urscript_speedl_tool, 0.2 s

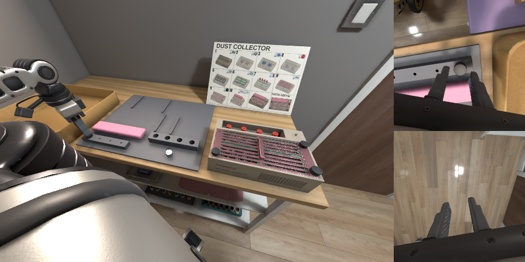R 599 133 -89, 0 100 0, -4 0 100, 31. L -418 340 362, 1 100 0, -81 0 59, 35. Base. Head 37 44. Camera 1225, 0 69 72, 100 0 0

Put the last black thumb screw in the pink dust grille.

speedl(in_tool([0.000, 0.000, 0.000, 0.00, 0.00, 0.00]), a=5) # right
rq_move(183) # right
speedl(in_tool([0.001, 0.003, 0.011, -0.01, 0.03, -0.01]), a=5) # left
rq_move(174) # left
set_base([0.000, 0.000, 0.00])
set_head([0.00, 0.00])
